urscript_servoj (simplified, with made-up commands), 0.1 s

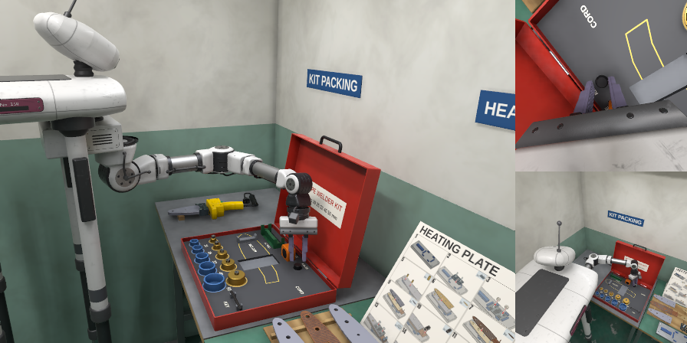R joints -6 89 90 89 82 78 41, 657 -396 64, -13 -22 -97, -84 54 -1, 27. Torso joints 586. Base. Camera -6 -1250 676, 49 82 -30, 86 -51 1
servoj([-0.1099, 1.5547, 1.5699, 1.5452, 1.4294, 1.3693, 0.7190])
rq_move(194)
set_torso([0.586])
set_base([0.000, 0.000, 0.0000])

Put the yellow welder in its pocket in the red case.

servoj([-0.1377, 1.5670, 1.5622, 1.5808, 1.4242, 1.3717, 0.6836])
rq_move(101)
set_base([0.000, 0.000, 0.0001])
